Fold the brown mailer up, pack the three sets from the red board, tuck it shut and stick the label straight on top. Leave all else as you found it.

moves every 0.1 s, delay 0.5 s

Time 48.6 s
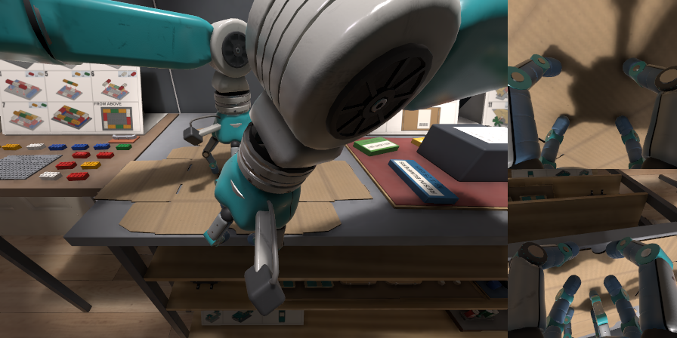C535 R494551292473593526434462565040t500473623i527500623m500527623r473500623e578493297 L492557332501600501400501494079t500547623i546500622m500454623r454500622e428493297 E500536

hold
Li501500502
Lr499500502
hold
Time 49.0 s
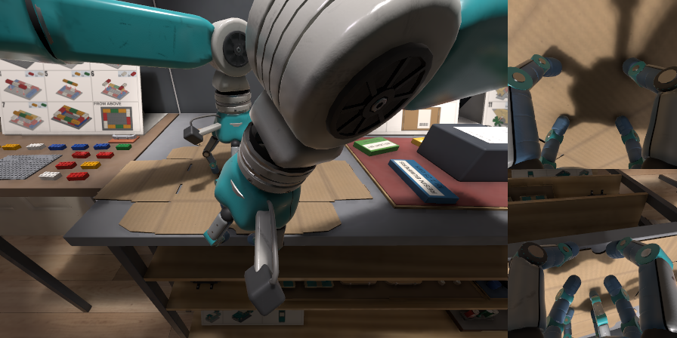C535 R494551292473593527434462565040t500473623i527500623m500527623r473500623e578493297 L492557332500600500400500494079t500546623i546500622m500454623r454500623e429493297 E500536

R500500502 Li501500502
R499503503 L500517499
R498507503 L500519499m500498501r498500501
R498509503 Le503506498
R498509504
hold
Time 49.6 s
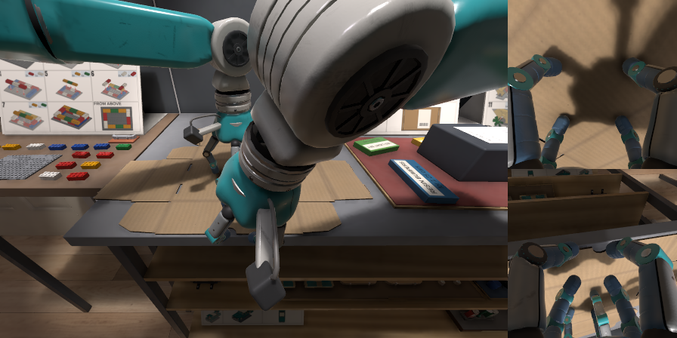C535 R494552293473593527434462565040t500473623i527500623m500527623r473500623e579493297 L492557332501600500400501494079t500546623i546500623m500454623r454500623e428493297 E500536

R499502502 Li502500503
hold
hold
R501499506 L500519499500500501500i502500502r497500501
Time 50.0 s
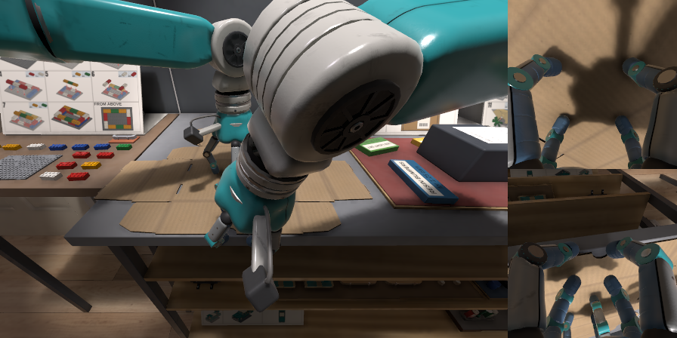C535 R493555293473593527434462565040t500473623i527500623m500527623r473500623e578495296 L492557332501600500400501494079t500546623i546500623m500454623r454500623e429493298 E500536

R501498511
R500498513
R500499512e499495502 Lm500497500
R502500512
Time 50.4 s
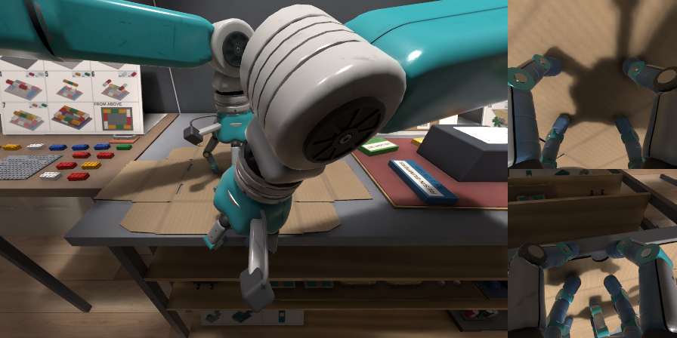C535 R493556294473593527434462565040t500473623i527500623m500527623r473500623e578495296 L492557332501600500400501494079t500546623i546500623m500454624r454500623e429492298 E500536

Rt500505499
R503501510t500507499 Lt500500499r496500502
R503501509502500499500t500508499
Rt500509498 Lm500497500
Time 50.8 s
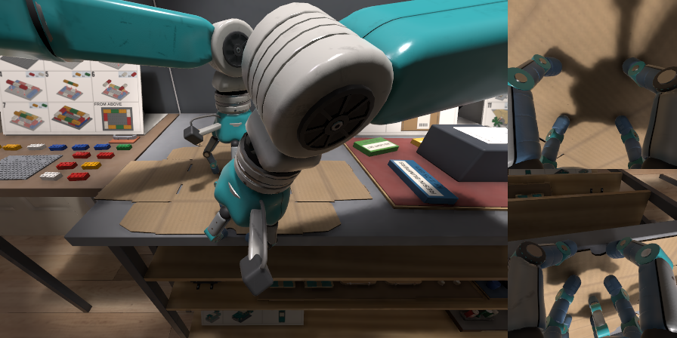C535 R492555296473593525434463565044t500469624i527500623m500527623r473500623e578494297 L492557333501600500400501494079t500546623i546500623m500454623r454500623e429492298 E500536

R503500510t500509498
R503496510t500510497 Lt500500501
R503491511t500511497 Lm500499500r495500501
R502486512t500512497
R501483513t500510497 Lm500501500
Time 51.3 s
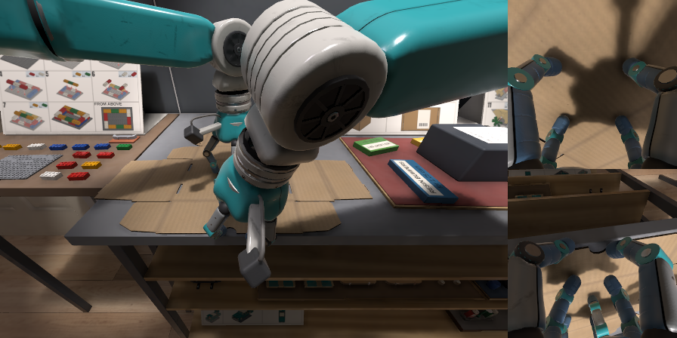C535 R492555296473593525434463566044t500469624i527500623m500527623r473500623e578493297 L492557333501600500400501494080t500546623i547500623m500453623r454500623e429492298 E500536

R500484508t500498500
R500483508t500495501
R500484510t500495501 Lr494500502
R500487511t500497501 Lm500502500
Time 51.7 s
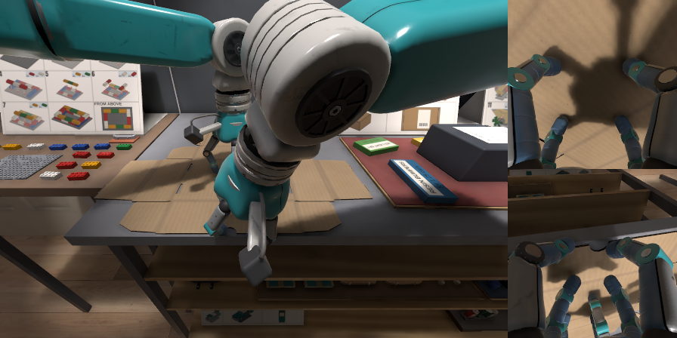C535 R493552298473593526435463566039t500474623i527500623m500527623r473500623e578491297 L492557333500600500400500494082t500547623i547500623m500452623r454500623e429492298 E500536

R501492508 Lt500500499r493500501
R501497504 Lm500503500
Lr492500501
hold
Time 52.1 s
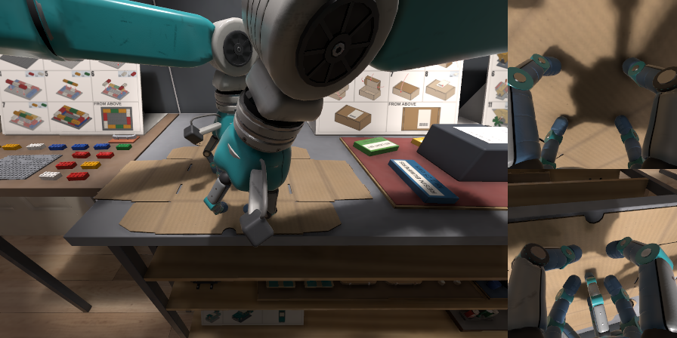C535 R493545301473593527434462565038t500475622i527500623m500527623r473500623e579487298 L492557332500600500400500494082t500546623i547500623m500452623r455500623e429492298 E500536

Lt500500501i500500502m500503500
hold
R500501502 L500519498m500503500r491500501
hold
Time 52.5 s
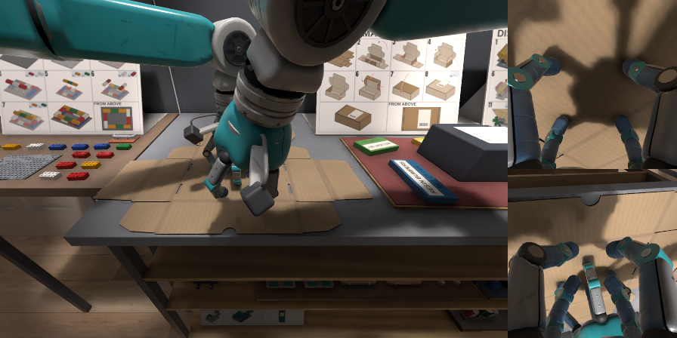C535 R493543303474593527434462565040t500473623i527500623m500527623r473500623e579485299 L492557332500600500400500494081t500546623i547500623m500452623r455500623e429492298 E500536

R501501501
hold
hold
R500500502 Lt500500499r490500501
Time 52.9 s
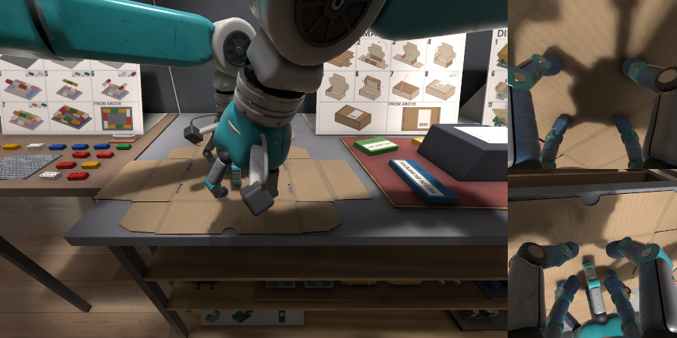C535 R493543303473593527434462565040t500473623i527500623m500527623r473500623e579485299 L492557332500600500400500494080t500547623i547500623m500453623r455500623e429492298 E500536

R500503492
R500507474
R500513469e494511498 Li500500502
R500518481e496511498 Lt500500501
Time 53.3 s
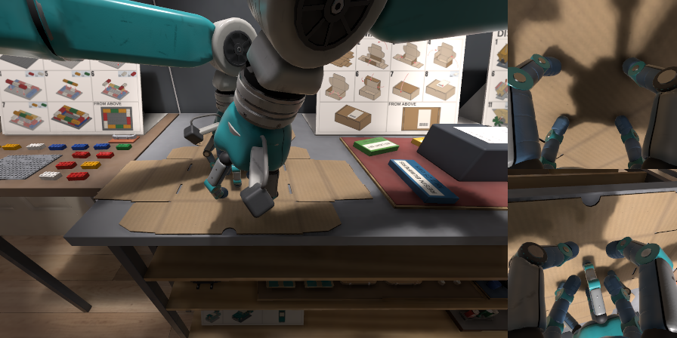C535 R493543303473593527434462565040t500473623i527500623m500527623r473500623e579485299 L492557332500600500400500494080t500547623i547500623m500453623r455500623e429492298 E500536

R501520495 Lr490500502
R501519501
R500516503 Lm500502501r489500502
R500512503 Lr489500501
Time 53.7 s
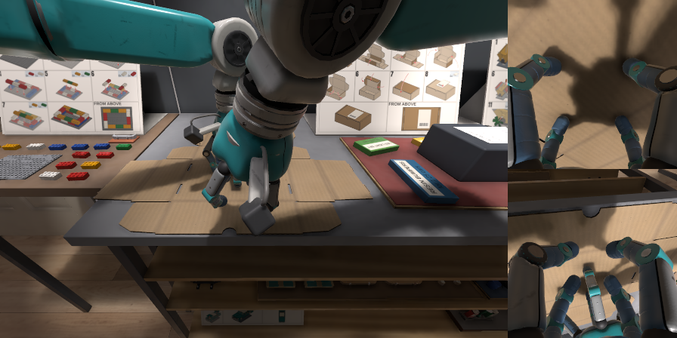C535 R493545296473593527434462565040t500473623i527500623m500527623r473500623e578488298 L492557332500600500400500494080t500546623i547500623m500454623r454500623e429492298 E500536

R501507504
hold
hold
hold
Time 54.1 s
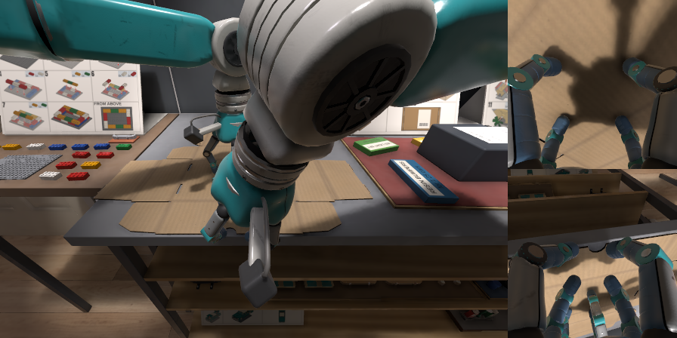C535 R493553293473593527434462565040t500473623i527500623m500527623r473500623e577493297 L492557332500600500400500494079t500547623i547500623m500454623r454500623e429492298 E500536

R500499506 Lt500500499m500501500
R500499511 Lr488500500
R501499513
R501499513
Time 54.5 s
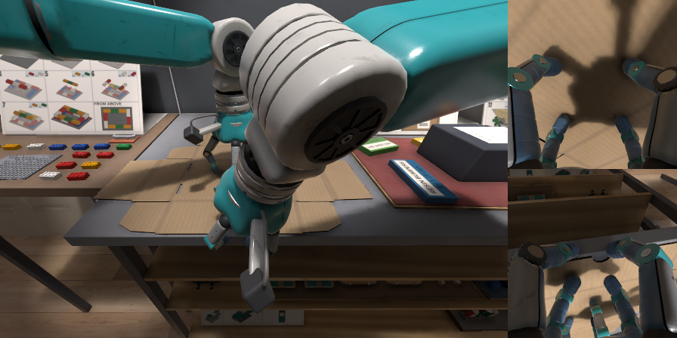C535 R493556293473593527434462565040t500473623i527500623m500527623r473500623e577494297 L492557332501600501400501494079t500547624i547500623m500454623r454500623e429492298 E500536

R502500512
R503501511t500505499 Lt500500501
Lm500500501
Rt500507499 Li502500503r489500501
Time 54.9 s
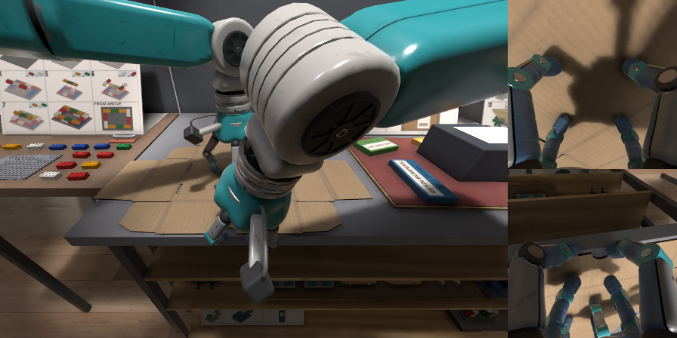C535 R493556295473593526434462565040t500473623i527500623m500527623r473500623e578494297 L492557332501600500400501494079t500546623i547500623m500454623r454500623e429492298 E500536

R503500510t500508498
R503497511t500509498
R503492512t500510498 Lm500499500
R503487513t500512497 Li503500502
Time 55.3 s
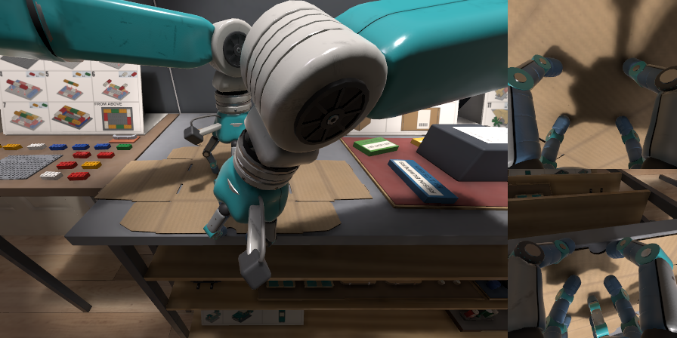C535 R492555296473593525434463566045t500468624i527500623m500527623r473500623e578493297 L492557332501600500400501494079t500547623i546500623m500454623r453500623e429492298 E500536

R502483514
R500484509t500503499
R500485508t500496501
R501486510t500495501 Li503500502m500498500
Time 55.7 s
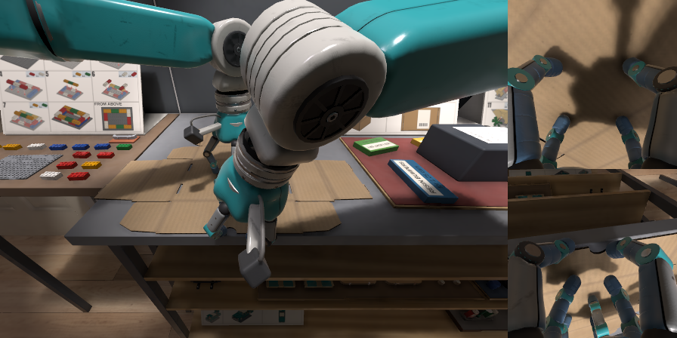C535 R493554297473593525434463566046t500467624i527500623m500527623r473500623e578493297 L492557332501600500400501494079t500547623i546500623m500454623r453500623e429492298 E500536

R501487511t500496501
R500492508
hold
R500500502 Li504500502
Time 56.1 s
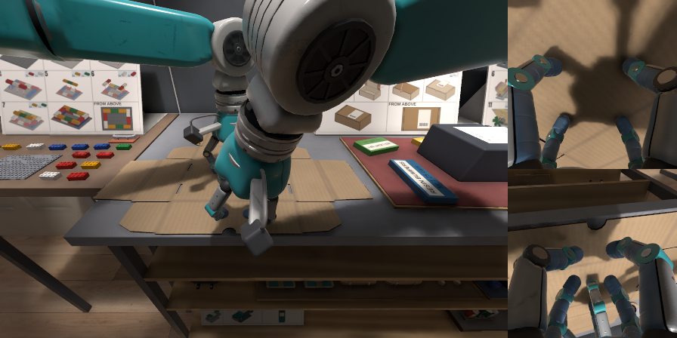C535 R493548300473593527434462565035t500478622i527500623m500527623r473500623e579488298 L492557332501600500400501495079t500547624i546500623m500454623r453500623e429492298 E500536

hold
R501501499 Lm500498500
R501504483e498502500
R500509467
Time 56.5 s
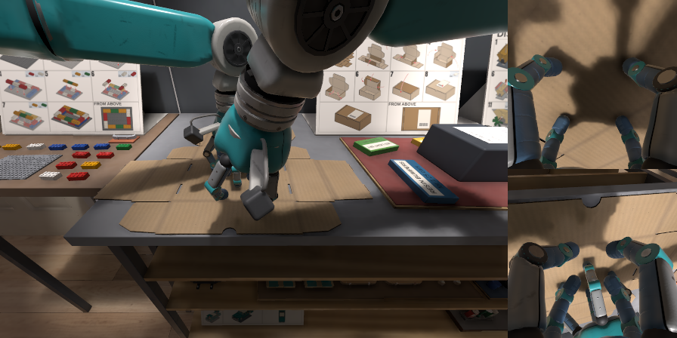C535 R493544303473593527434462565040t500473623i527500623m500527623r473500623e579485299 L492557332500600500400500495079t500547624i546500623m500454623r453500623e429492298 E500536

R500515473
R500520488
R501520499
R501517502
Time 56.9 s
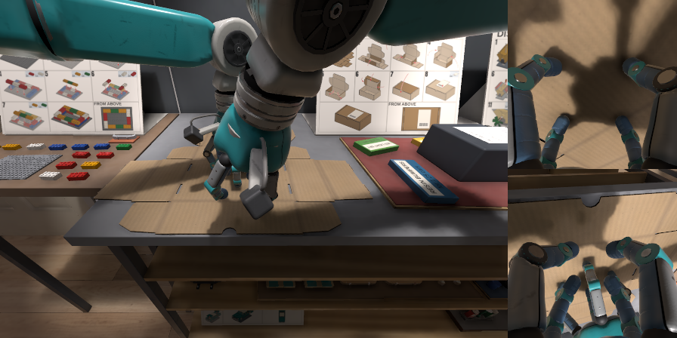C535 R493544302474593527434462565040t500473623i527500623m500527623r473500623e579486299 L492557332500600500400500495080t500547624i546500623m500454623r454500623e429492298 E500536

R500513504
R500509504
R500505503
hold
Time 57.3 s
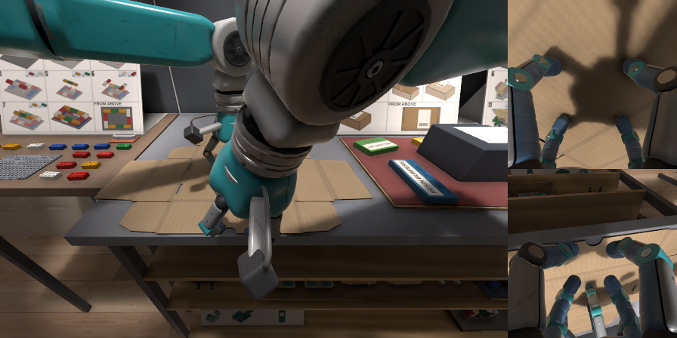C535 R493551292473593527434462565040t500473623i527500623m500527623r473500623e577492297 L492557332500600500400500495080t500547624i546500623m500453623r454500623e429492298 E500536

Li504500502
hold
R501499502 Lm500500501
R501494503
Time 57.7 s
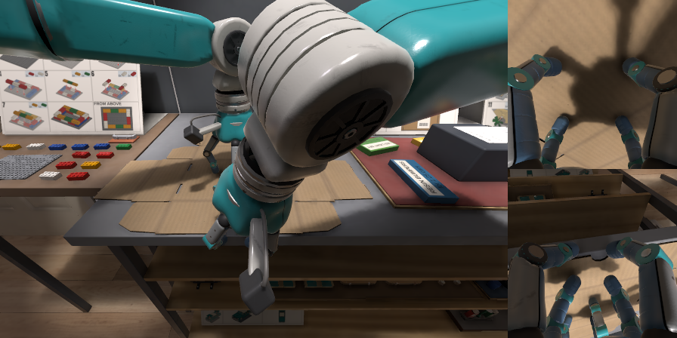C535 R493556293473593527434462565040t500473623i527500623m500527623r473500623e577494297 L492557332500600500400500495080t500547624i546500623m500453623r454500623e429492298 E500536

R500491505
R500493511
R501498516
R501503513 Li505500502m500501500
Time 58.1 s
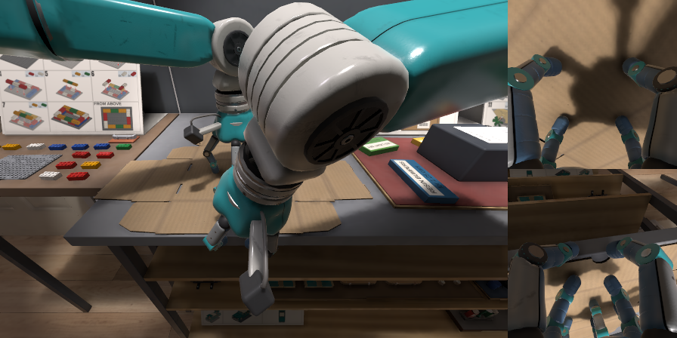C535 R493556293473593527434462565040t500473623i527500623m500527623r473500623e577494297 L492557332500600500400500495080t500547624i546500623m500453623r454500623e429492298 E500536

R501507507
Lt500500499r488500500
hold
hold
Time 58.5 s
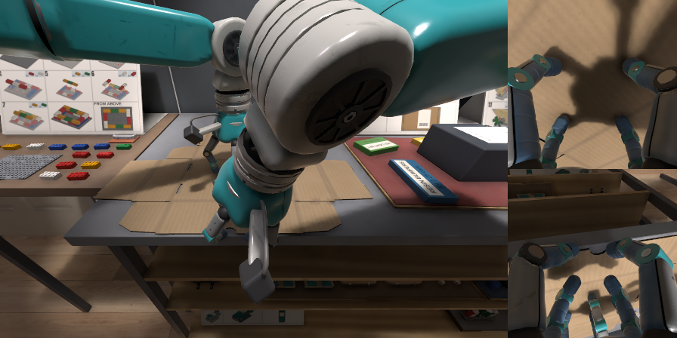C535 R493553296473593527434462565040t500473623i527500623m500527623r473500623e578492297 L492557332501600500400501495080t500547624i546500623m500453623r454500623e429492298 E500536

R500499501t500497502
R500496499t500496502
R499497493e498497501 Lt500500501
R500499489t500499500 Lm500501500
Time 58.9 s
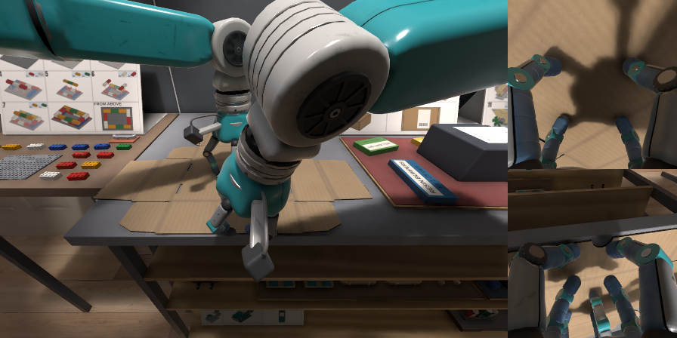C535 R493554298473593526434463565038t500475622i527500623m500527623r473500623e578493297 L492557332501600500400501495080t500546623i546500623m500453623r454500623e429492298 E500536

R500502492 Lr488500501
R501505498t500501499
R500504504
R500501508
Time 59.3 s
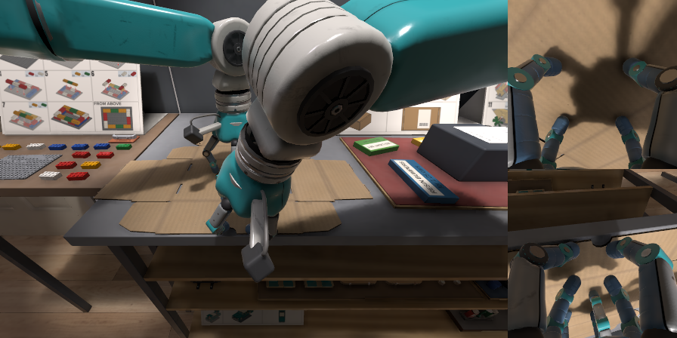C535 R493553297473593526434463565041t500472624i527500623m500527623r473500623e578492297 L492557332501600500400501495080t500547623i546500623m500453623r453500623e429492298 E500536

R500500509 Li505500501
R501500509 Lt500500499
R501501510
R502501512t500502500 Li505500502
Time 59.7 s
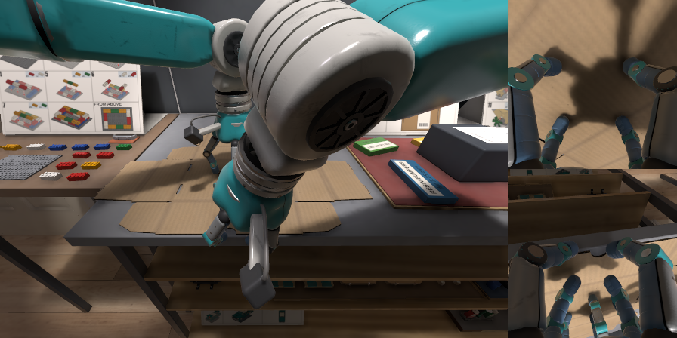C535 R493555294473593527434462565040t500473623i527500623m500527623r473500623e577493297 L492557332500600500400500495080t500547623i546500623m500453623r453500623e429492298 E500536

Lm500502500
R503502511t500505500
hold
Rt500507499 Lt500500501
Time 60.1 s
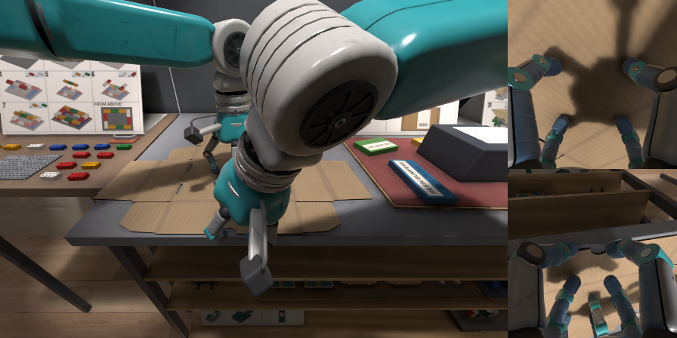C535 R493555296473593526434463565042t500471623i527500623m500527623r473500623e578493297 L492557332500600500400500495080t500547623i547500622m500453623r453500623e429492298 E500536

Rt500508499
R503502511 Li506500503m500501501
R503500511t500509498 Lr489500501
Rt500510497 Li507500503
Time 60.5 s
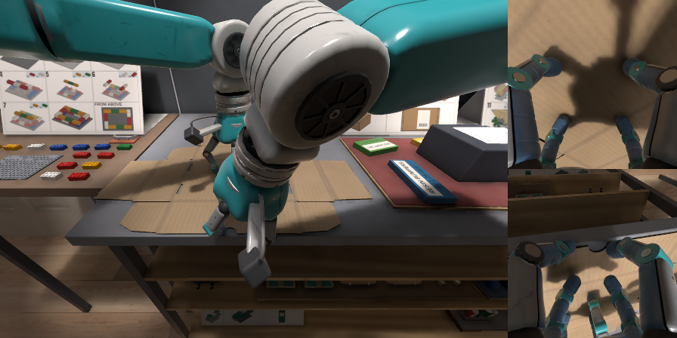C535 R492554296473593525434463566044t500469624i527500623m500527623r473500623e578492297 L492557332501600501400501495080t500547623i546500622m500453623r453500623e429492298 E500536

hold
Lr491500501
Li508500502
Rt500509497 Lr492500501
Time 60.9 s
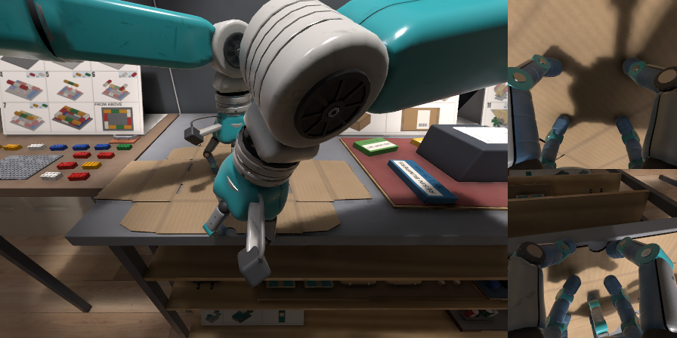C535 R492554296473593525434464566044t500469625i527500623m500527623r473500623e578492298 L492557332500600500400500495080t500547623i546500623m500454623r453500623e429492298 E500536

R501501510
R501501512
Rt500510497 Li509500502r493500501
R502501512t500511497
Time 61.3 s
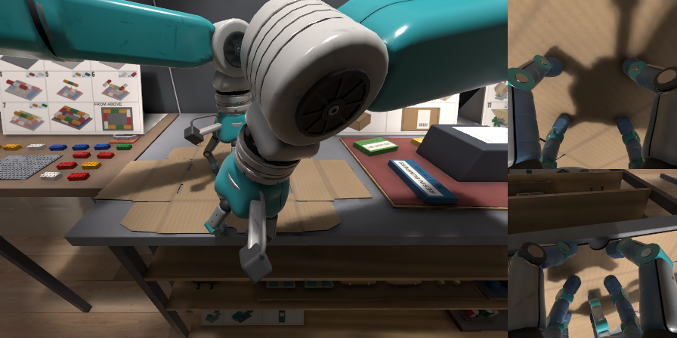C535 R493554297473593525434463566042t500471624i527500623m500527623r473500623e578492297 L492557333501600500400501495079t500547623i546500623m500454623r451500623e429492298 E500536

Rt500512496
Li509500501m500500499r494500500
Rt500513496 Li510500501
R502496512 Lr495500500
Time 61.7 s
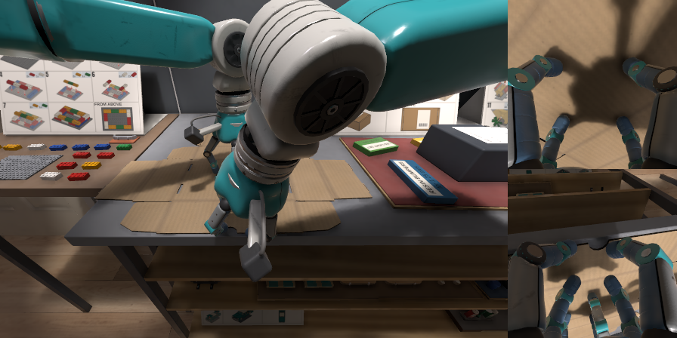C535 R493554297473593525434464566043t500470624i527500623m500527623r473500623e578492298 L492557333501600500400501495079t500547623i546500623m500454624r452500624e429492298 E500536

R501491513t500514496 Lr495500501
R500486513 Lr496500501
R501484514t500516495 Li511500502m500499501r497500501
R501484516
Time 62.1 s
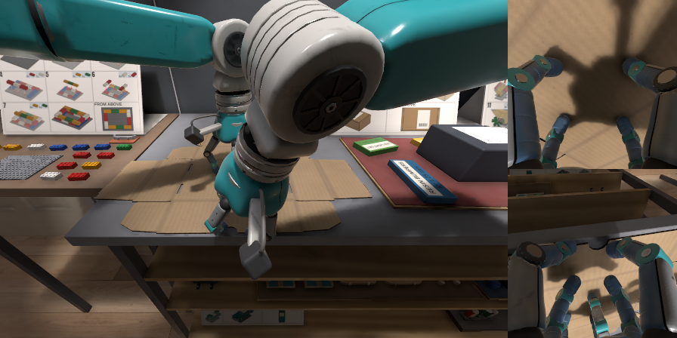C535 R493554297473593524434464566043t500470624i527500623m500527623r473500623e578492297 L492557333501600500400501494079t500547623i546500623m500454623r451500623e429492298 E500536

R501484518t500517494 Lr498500501
R501485520t500518493 Lt500499499
R501488520t500518493 Li512500501r499500501
R500493517t500518494
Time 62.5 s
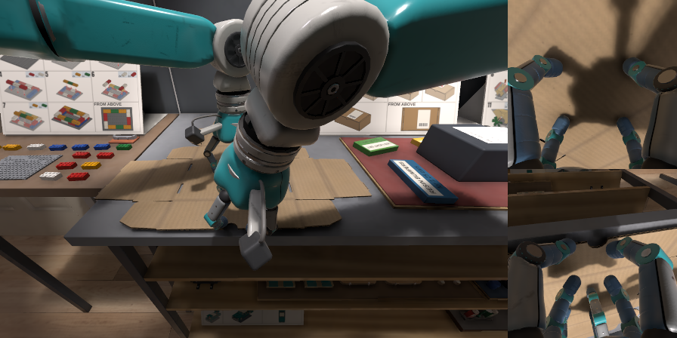C535 R493551298473593525434464566044t500469624i527500623m500527623r473500623e578490298 L492557333500600500400500494079t500547623i545500623m500454623r451500623e429492298 E500536

Lr500500501
Rt500496502 Lt500501501i513500502
Rt500488505 Lr500500502
Rt500487504
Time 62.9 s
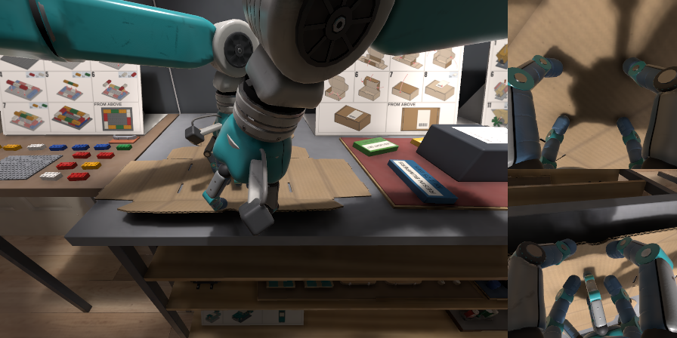C535 R493544301474593525434464566041t500472623i527500623m500527623r473500623e579485299 L492557333501600500400501494079t500546623i545500623m500454623r451500623e429492298 E500536

Lm500499500
R502500498502501498500t500493501i503500500m500504500r496500500
R506500491505501493500 Lm500499500r500500501
R509500485508502490500m500503500r497500500
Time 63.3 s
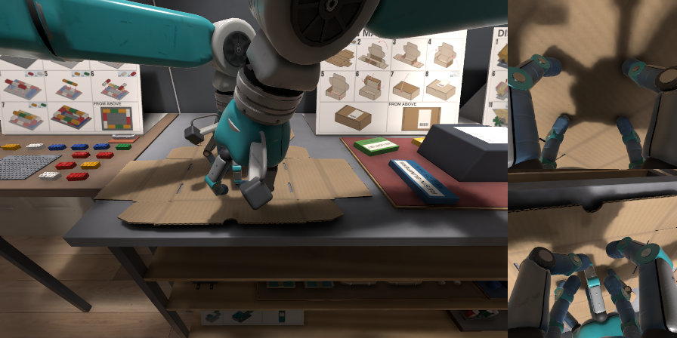C535 R493543304474593526434463565030t500483620i527500623m500527623r473500623e579484299 L492557333501600500400501494079t500546623i546500623m500454623r452500623e429492298 E500536

R510501484509502489500e480492503
R510502484509502489500 Lr501500501
R510503485510502489500 Lm500499500
R508507487510502491500
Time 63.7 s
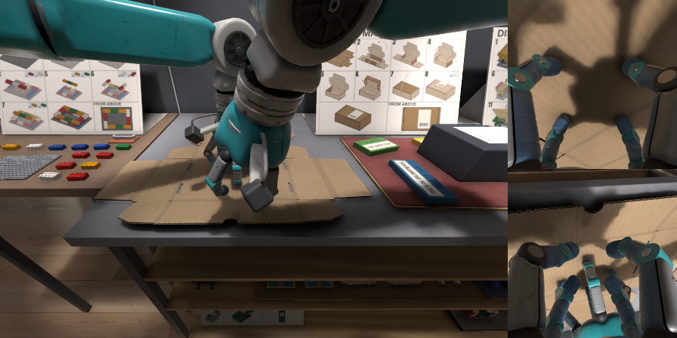C535 R493543304475593528434462565041t500473623i528500623m500528623r472500623e579484299 L492557333501600500400501494079t500546623i547500623m500454623r453500623e429492298 E500536

R505514492509502494500
R502520496508501497500 Lt500501499
R501523498508500499500
R501518504506500500500
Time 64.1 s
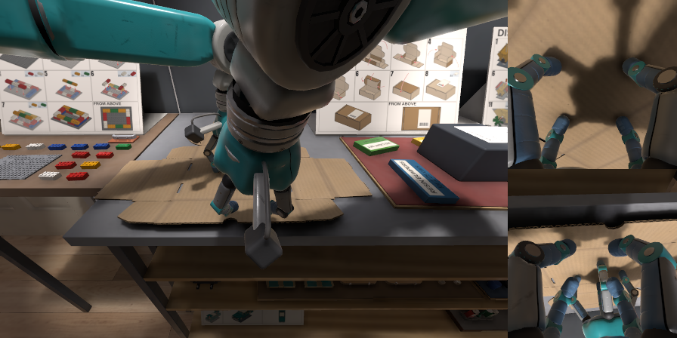C535 R499544297492590542430465562047t500470623i530500623m500530623r470500623e569481300 L492556333501600500400501494080t500546623i547500623m500454623r453500623e429492298 E500536

R500508514 Lt500499500r502500501
R500497521499500500500 Lm500499500
R500487521495500500500e510484504
R500483519491500500500 Li511500501
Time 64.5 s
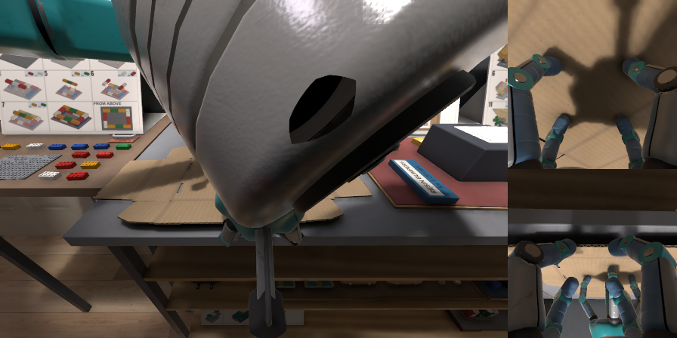C535 R501550293499584554428462558047t500470623i530500623m500530623r470500623e562486299 L492557333501600500400501494080t500547623i547500623m500453623r453500623e429492298 E500536

R500481520487500500500 Lr502500502
R499481514485500500500t500506498i493500498m500493498r507500498
R498481501484500500500t500516495i478500492m500479492r521500492
R497483495486500500500t500525489i465500482m500468483r532500483 Li510500502
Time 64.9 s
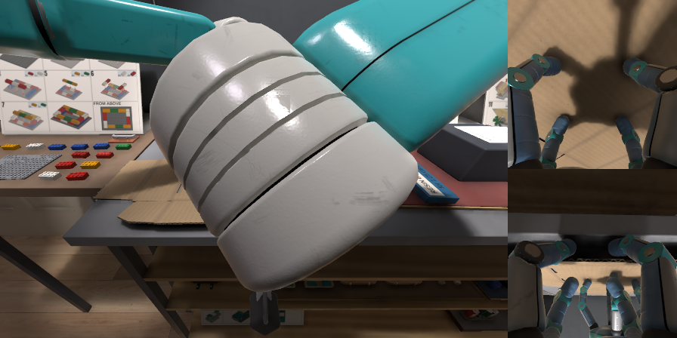C535 R500552299499583556428461557048t500469623i530500623m500530623r470500623e564484299 L492557333501600500400501494080t500546623i547500623m500453623r453500623e429492298 E500536

R497485499489500500500t500522489i468500482m500472484r528500484
R498492504493500501500t500490504i512500505m500515507r485500507
Lm500501500
R500500501499500500500t500485507i519500508 Lr502500501
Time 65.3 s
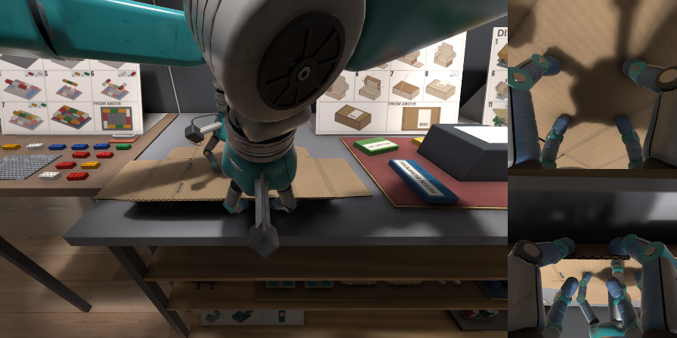C535 R500546304500592539428473564043t500470623i529500623m500527622r473500622e569479300 L492557333501600500400501494080t500546623i548500623m500453623r453500623e429492298 E500536

hold
Li509500502
L500500501500500500500
hold
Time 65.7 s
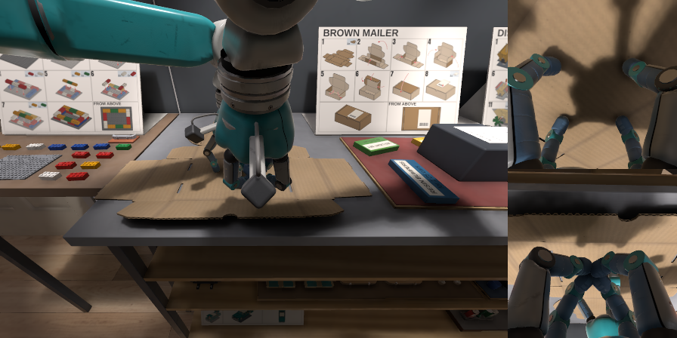C535 R499541303499596527428481567017t500483619i513500618m500513618r487500618e571477300 L492557333501600500400501494080t500546623i547500623m500453623r453500623e429492298 E500536

Li506500500
Li496500499r500500499
Li494500499
L500502498i494500499
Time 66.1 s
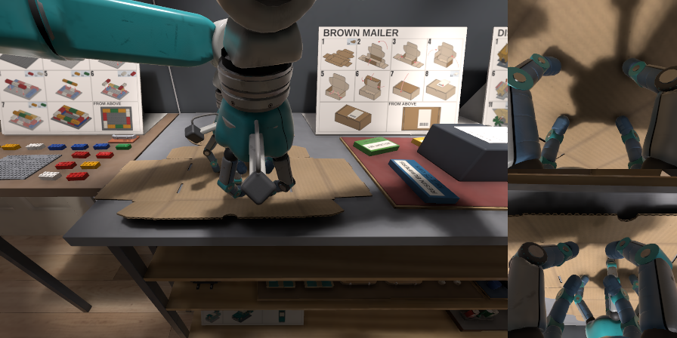C535 R499541303500597526428481567040t500473623i527500623m500526623r474500623e570477300 L492556333501600500400501494079t500546623i547500623m500453623r453500623e429492298 E500536

R500499498 L499507497i493500499
L499512496i492500499
L499517495500500501500i491500500
R500500500 L498520494i490500500r503500500
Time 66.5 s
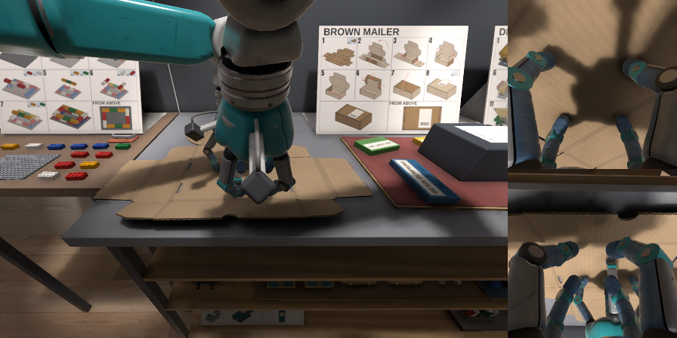C536 R499541303499597526428482567040t500473623i527500623m500526623r474500623e570477300 L492556333501600500400501494079t500546623i553500624m500453623r453500624e429492297 E500536

L498521494t500500501i489500501
Li488500502m500500501r504500501
Li487500502
Li486500502r505500501
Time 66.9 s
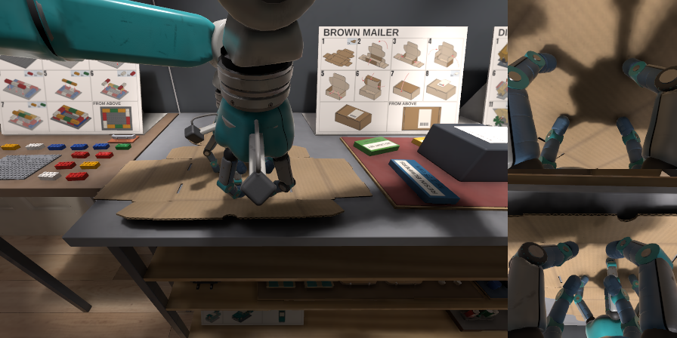C535 R499541302500596526428481567040t500473623i527500623m500526623r474500623e570477300 L492557333501600501400501494080t500546622i552500622m500453623r452500623e429492297 E500536

Li485500502m500500502
Lt500501502i484500502r506500501
R499499501 Li484500502r507500501
Li483500501
Li487500501r505500500
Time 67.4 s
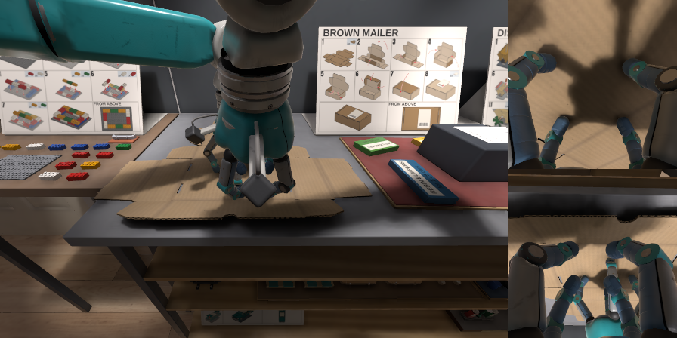C535 R499541302500596526428481567040t500473623i527500623m500526623r474500623e570477301 L492557333500600501400500494080t500546623i551500622m500453622r451500623e429492298 E500536

Lt500497500i490500501m500506500r507500500
Lt500492499i486500500m500513499r513500499
L498521495t500488498i481500499m500518498r518500498
L498512495t500489498i482500499m500516498r517500498
L499498497t500493499i485500499m500508499r516500499
L498485500t500505501i494500501m500491502r508500501
L498473502500498498500t500510501i505500501m500486502r498500501
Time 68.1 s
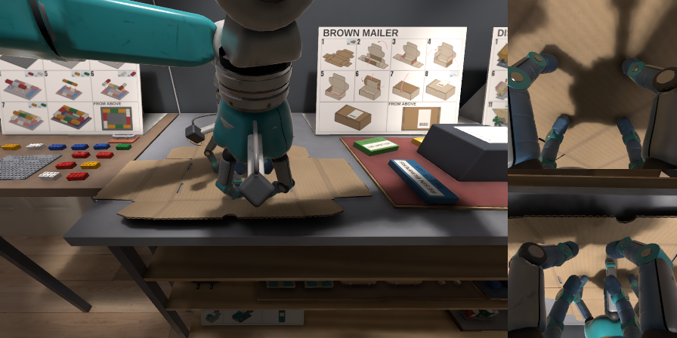C535 R499541302500596526428481567040t500473623i527500623m500526623r474500623e570477300 L492557333500600500400500494079t500546624i551500623m500453623r451500623e429492298 E500536

L495475504499495495500t500508501
L496488503499496495500
L498497502499498498500r498500500
hold
